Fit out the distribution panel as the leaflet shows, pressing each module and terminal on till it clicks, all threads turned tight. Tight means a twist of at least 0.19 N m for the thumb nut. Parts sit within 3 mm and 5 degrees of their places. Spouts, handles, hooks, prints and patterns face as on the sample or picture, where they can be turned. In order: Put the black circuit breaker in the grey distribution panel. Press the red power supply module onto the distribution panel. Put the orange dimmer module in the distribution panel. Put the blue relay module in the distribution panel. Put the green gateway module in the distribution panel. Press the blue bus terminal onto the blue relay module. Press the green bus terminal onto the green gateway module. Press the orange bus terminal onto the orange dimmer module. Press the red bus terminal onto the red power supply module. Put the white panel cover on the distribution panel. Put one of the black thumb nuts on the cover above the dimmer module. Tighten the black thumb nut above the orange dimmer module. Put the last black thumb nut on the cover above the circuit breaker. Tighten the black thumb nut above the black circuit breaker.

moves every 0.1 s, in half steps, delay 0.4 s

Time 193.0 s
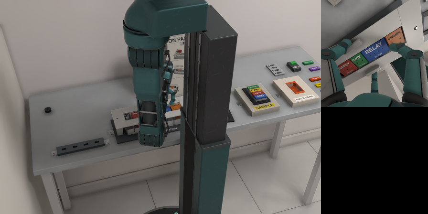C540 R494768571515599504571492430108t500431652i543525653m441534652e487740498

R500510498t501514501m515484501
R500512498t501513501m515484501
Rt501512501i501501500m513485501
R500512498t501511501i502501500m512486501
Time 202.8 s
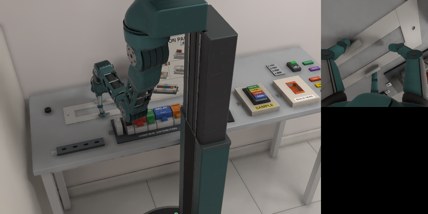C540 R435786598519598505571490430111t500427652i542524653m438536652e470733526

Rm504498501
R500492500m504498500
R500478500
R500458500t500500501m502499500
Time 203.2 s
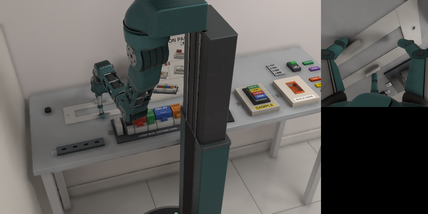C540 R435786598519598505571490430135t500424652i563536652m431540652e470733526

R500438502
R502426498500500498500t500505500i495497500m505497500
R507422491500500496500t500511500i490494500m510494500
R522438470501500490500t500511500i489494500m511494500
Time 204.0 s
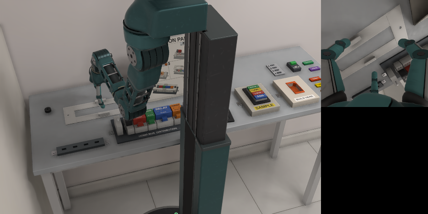C540 R436768597520598506571490430116t500433652i557533652m442533652e469732527

R566496411506500473500t500508500i489494500m511494500
R562494417506500475500t500509500i490494500m510494500
R555494428504500480500t500509500i490494500m510494500
R542496447503500484500t500511500i490494500m510494500
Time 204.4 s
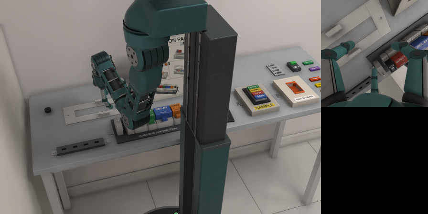C540 R447765581535593510568482429092t500440652i544526652m455526652e475738513

R526504466501500490500t500512500i490494500m510494500
R513508483502500494500t500512500i490494500m510494500
Rt500512500i490494500m510494500
Rt500512500i496498500m506497500
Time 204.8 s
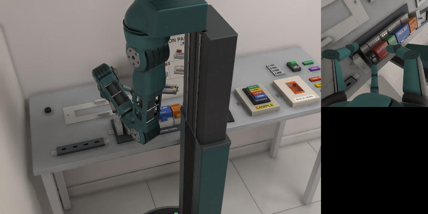C540 R459763565549586514565475428067t500451652i532519652m467519652e484740501

Rt500512500i496497500m504497500
Rt500509500i499500500m501499500
Rt500508497i487492495m513493495
Rt500502500i498499500m502499500
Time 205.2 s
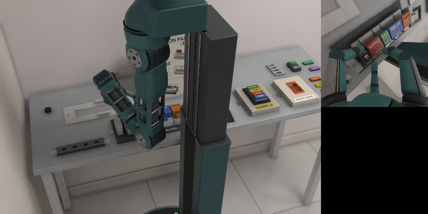C540 R462764561552584515564473428039t500466653i521512653m478513653e486740499

R500502500t500504499i496498498m504498498
R500506500t500498501i505503502m496502502
R500514498500498500500t500501500i500500501m501500500
R498518498t500508497i490494496m510494496
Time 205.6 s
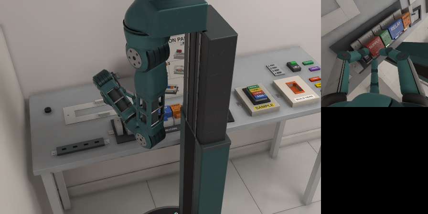C540 R462764561552584515564473428020t500478651i514508651m485508651e486740499

R498520498t500515493i481489489m518489489
R500514500t500498501i503502501m497502501
Rt500494504i510506505m490506505
R500500500i511506505
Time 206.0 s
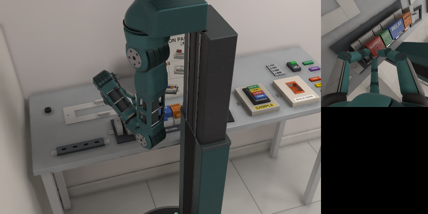C540 R462766561552584515564473429021t500479652i516509652m485509651e486740498

hold
hold
R500504500
R500508500
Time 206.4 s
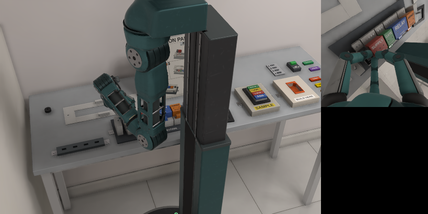C540 R462768561552584515564473429018t500481652i514508651m486508651e487740497

R502512500
R504514500
R506516500t500498500
R508520497m499501500
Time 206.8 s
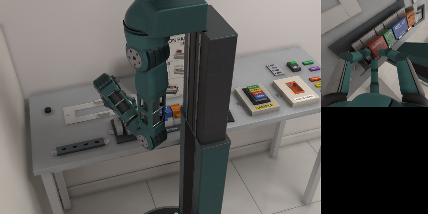C540 R462769561552584515565473429023t500480653i517510653m483510652e487740497

R508522497t500496501
R510524499t500496502m497502501
Ri499499499m498501501
R510524497t500499501i495497498m502499500
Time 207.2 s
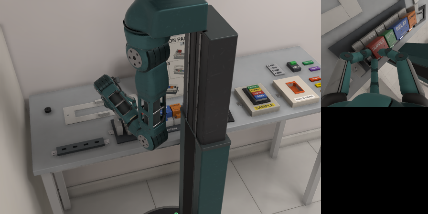C540 R462770562552584516565474428021t500482651i517510653m484509652e488740497

Rt500503499i490494495m507496497
Rt500506498i487492493m511494495
R510518493
R506506494t500499502i497498498m503498499
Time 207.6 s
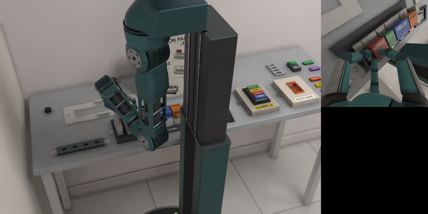C540 R462770562551584517565475428019t500483650i517510652m485509650e488740496

R504496494t500495504i502501501m499501501
R500490494t500488507i511506506m490506506
R498482496t500485506i512507505m488507505
R494476500t500479505i515509504m485509504
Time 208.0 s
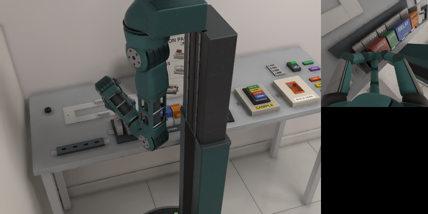C540 R462771563552584516565474428000t500491646i507504647m493504647e488740496

R494472502t500479501i515509501m485509501
R494472502t500484499i516509500m484509500
R494476502t500487499i516509500m484509500
R496486502t500487499i516509500m484510500
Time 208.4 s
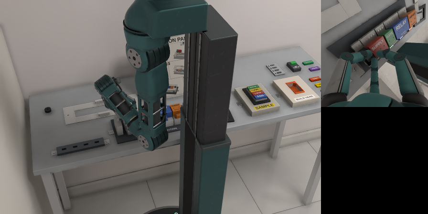C540 R462769561552584515565473429023t500478653i516509652m484509652e487740497

Rt500485500i516510500m483510500
Rt500483500i517510500m483510500
Rt500482500i517510500m483510500
Rt500482500i517510500m484509500
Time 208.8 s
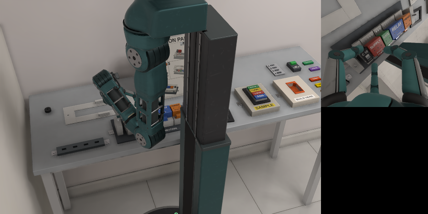C540 R461763562552584515565473429065t500457653i534520652m466520652e485740500

Rt500484500i514508500m486508500
hold
hold
R491500513498500504500t500499500
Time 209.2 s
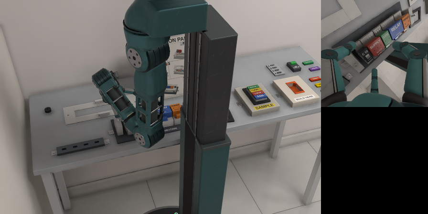C540 R461763562552584515565473429110t500436653i554531653m445532653e485740500

R480502530497500508500t500501500
R464504551495502516500t500501500
R451508568494502521500
R440508583492500527500
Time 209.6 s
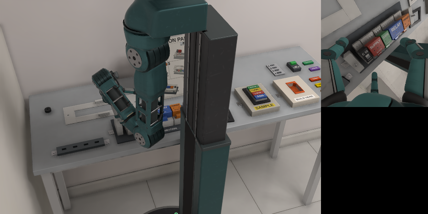C540 R461763562552584515565473429135t500423653i565538653m434538653e484740500

R435508591492500531500
R433506595492500533500
R437508593492500533500
R446510578492498529500
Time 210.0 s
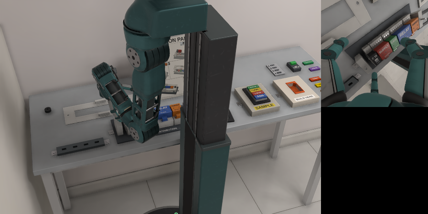C540 R453765573542590511567478429135t500424653i565538653m434538653e476738511

R458518559496498522500
R476534532499500514500
R491550511500500506500
R498550498
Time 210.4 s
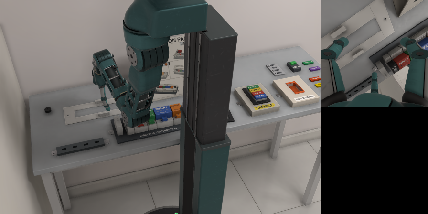C540 R439767592522598505570488430135t500424653i565538653m434538653e470733526

R500540498
R500522498
hold
R500500500
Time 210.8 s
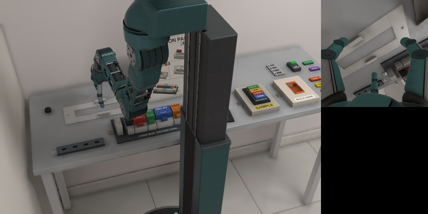C540 R435774599514599503571493430135t500424653i565538653m434538653e470733528

hold
R500502500
R500510500
R500522500
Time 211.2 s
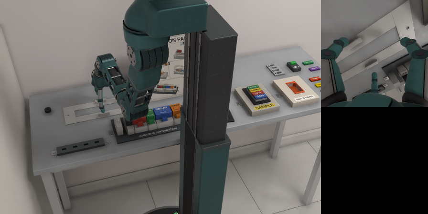C540 R435778598514599504572493431135t500424653i565538653m434538653e471733527

R500528498
R500528498
R500524500
R500520500
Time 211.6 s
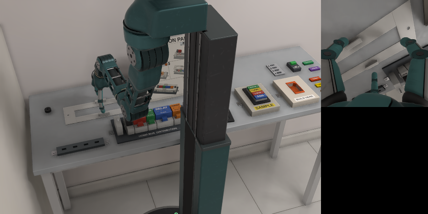C540 R435780598514599504572493431135t500424653i565538653m434538653e471733527

R500512500
hold
hold
hold
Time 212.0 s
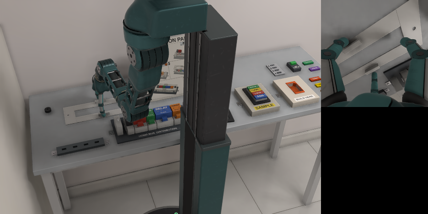C540 R435785598514599504572493431135t500424653i565538653m434538653e471733526

Rt500505500i496498500m504498500
Rt500511500i491495500m509495500
Rt500511500i491495500m509495500
Rt500506500i491495500m509495500
Rt500496500i501500500m501500500
Rt500500501i497498500m507496501
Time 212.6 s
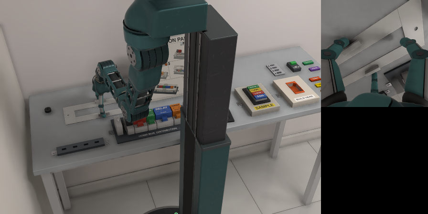C540 R435786598514599504572493431126t500429653i562536653m438536653e471734526

Rt500507502i492495501m512493502
Rt500512502i486492501m515491502
Rt500512501
Rt500516500i489494499m517489500
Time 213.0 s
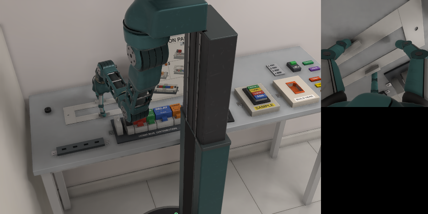C540 R435786598514599504572493431120t500429653i556533653m440535652e471734526

Rm517489500
Rt500514500m517489500
Ri499499500m518489500
R500492500
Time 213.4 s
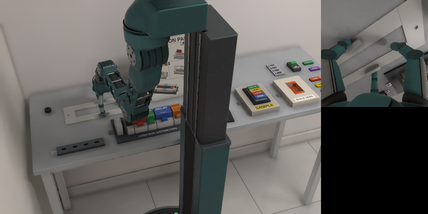C540 R435786598513599504572493431107t500431653i543525654m442534653e471734526

R500478500
R500454500m517489500
R500432500i501501500m516489500
R500416498t500513501m515489500
R504412494t500512501i502501500m515489500
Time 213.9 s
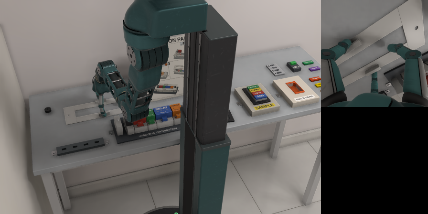C540 R435785598514599504572493431104t500431652i539522653m442534653e471734526

R518426477500504498500i502501500m514490500
R540454449502508494500i502501500m514490500
R563478431500510494500m514489501
R581490432500508496500t500513501i500500499m515488501
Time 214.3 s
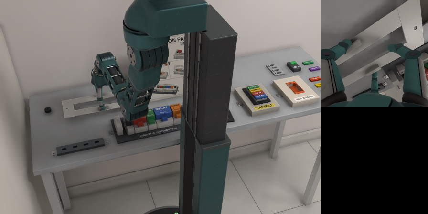C540 R435771598514599504572493431105t500431652i540523653m442534653e470732528

R594494445498504498500t500514501i498499500m517488501
R601500456m517487500
R606502466496496500500m517487500
R608504470496494502500m517487500
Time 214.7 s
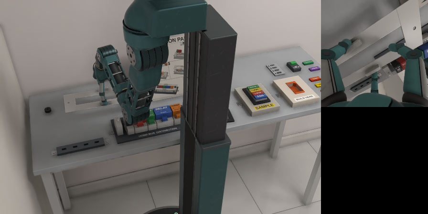C540 R444763588517599504568492427106t500431652i541524653m441534652e475736519

R608504472498496504500t500513501i501500500m516488501
R608506472498496502500t501512501i502501500m515488501
R602506474500496502500i503502500m514489501
R589506477t501511501m513489501
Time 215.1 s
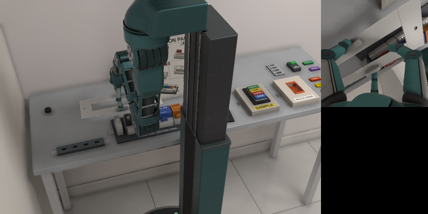C540 R464763579517599503569491428105t500431652i539523653m442534652e484739509

R569504483500498502500t501512501i501500500m514488501
R549502490t501514501i498499500m516487501
R530500494i497498500m517486501
Rt501514501m517486500
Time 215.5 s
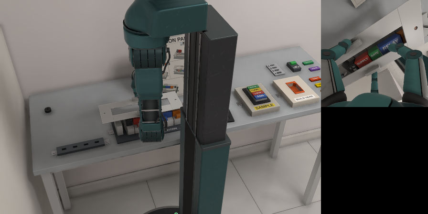C540 R486764573514599504571493430106t500431652i541524653m441534652e487740501

Rt501514501m517486500
Rm516486500
Rt501513501i501501500m515487501
R500502502t501511501i503502500m513488501
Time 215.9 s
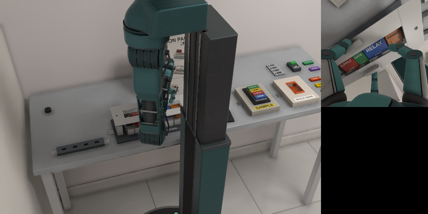C540 R495765571513599504572493431105t500431652i540523653m441534652e488740500

R500506502t501511501m512488501
R500508500500502500500t501511501i503502500m512488501
R500508500t501513501i499500500m514487501
R500508500t501514501i498499500m516486500
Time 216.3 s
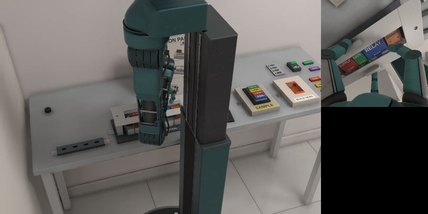C540 R495765571514599504571493430105t500431652i539523653m442534652e488740500

R500508500t501514501i497498500m516485500
R500506500t501514501m516485500
R500506500t501514501m516485500
R500506500t501513501m515486501
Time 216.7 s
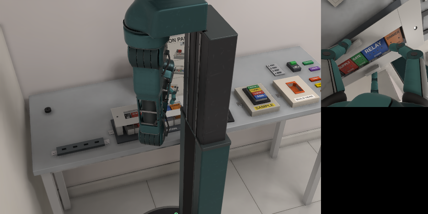C540 R495767571514599503571493430107t500431652i542524653m441534652e487740500

R500508500t501513501i501501500m514486501
R500508500t501512501i502501500m513487501
R500510500t501511501i503502500m512487501
R500508500t501511501m512487501
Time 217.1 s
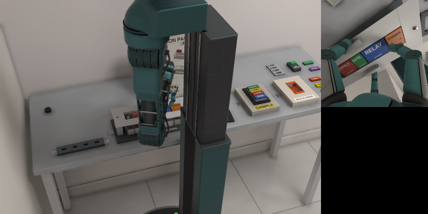C540 R495769571514599503571493430105t500431652i539523653m442534652e487740499

R500506500t501512501i500500499m514486501
R500504500t501514501i498499500m515485500
Rt501514501i497498500m516484500
R500502500500500500500t501514501m516484500
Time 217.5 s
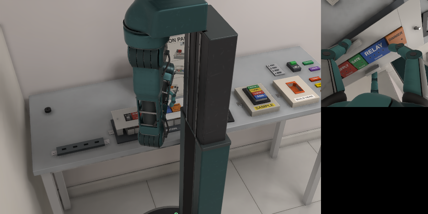C540 R495771571514599503571492430106t500431652i541524653m441534652e487740498

Rt501514501m515484500
Rt501513501i501500500m515485501
R500498500t501513501m514485501
Rt501513501m514485501
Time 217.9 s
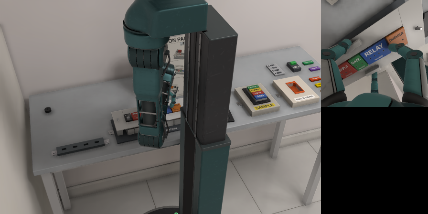C540 R495771571513599504571493430105t500431652i540523653m442534652e487740497

R500500500500500500500t501513501m514485501
Rt501513501m514485501
R500498500t501513501m514485501
Rt501513501m513485501
Rt501513501m513485501
Rt501513501m513485501
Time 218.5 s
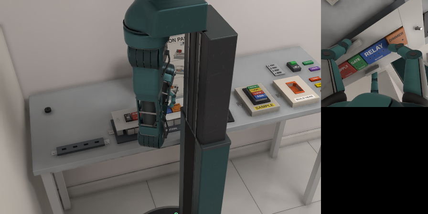C540 R495771571513599504571493430105t500431652i540523653m441534652e487740497

R500500500t501509501m510490501
Rt500503500m503497500
Rt500499500m499500500
Rt500499500i502501500m499501500
Rt500498500m499501500
Rt500498500i503502500m498501500
Rt500496500i508504500m495503500
Rt500493500i517510500m491505500
Rt500497500i520512499m493504500
Rt500502500i515509499m498501500
Rm502499500
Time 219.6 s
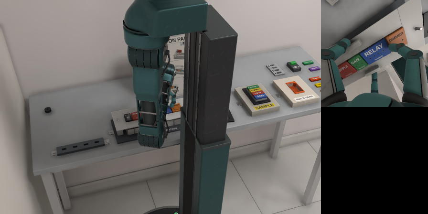C540 R495771571513599504571493430111t500428652i542524653m438536652e487740497

Rm504498501
R500496500m504498500
R498484500m504498500
R488474503t500504500i496498500
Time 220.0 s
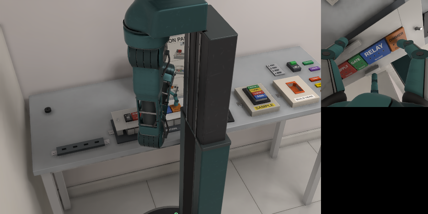C540 R495771571513599504571493430133t500425652i562536652m431540652e487740497

R459480513498496502500t500509500i491495500m506497500
R430492523496492504500t500511500i489493500m510494500
R408500529496490506500t500509500i489493500m511493500
R400502532496490506500t500506500i489493500m511494500
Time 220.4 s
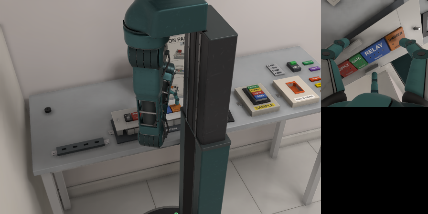C540 R494768571513599504571493430129t500427652i562536652m437537652e487740499

R396502532496490506500t500504500i489494500m511494500
R394502532497490508500t500505500i489494500m511494500
R392502532497490508500t500507500i489494500m511494500
R388500532498490506500t500509500i490494500m511494500
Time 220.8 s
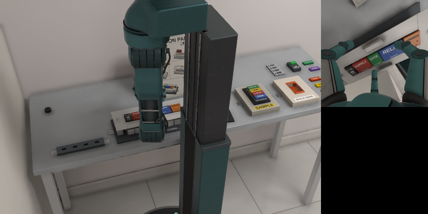C540 R477767577510599502576494435102t500439652i549528652m448530652e487740505

R386500533498492506500t500509500i490494500m510494500
R386502533498492506500t500511500i490494500m510494500
R388502534498492506500t500512500i490494500m510494500
R388500534498492506500t500511500i496498500m510494500
